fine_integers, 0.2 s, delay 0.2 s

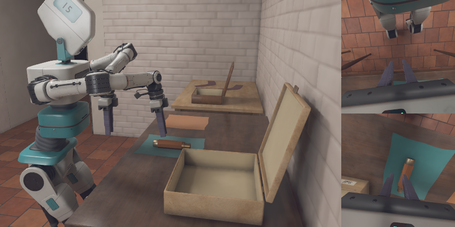R 544 -115 932, 18 -1 -98, 5 100 0, 30. L 286 -98 929, 0 0 -100, 6 100 0, 30. Base. Camera 666 -1469 1416, -6 96 -28, 100 7 0
54435,-11527,93186,764,29628,-45,3002,28628,-9831,92937,-880,-31395,-36,2983,0,0,0

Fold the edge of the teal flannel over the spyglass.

54524,-11525,93123,766,29640,-52,3002,28724,-9791,92917,-878,-31380,-27,2983,6851,-173,-453
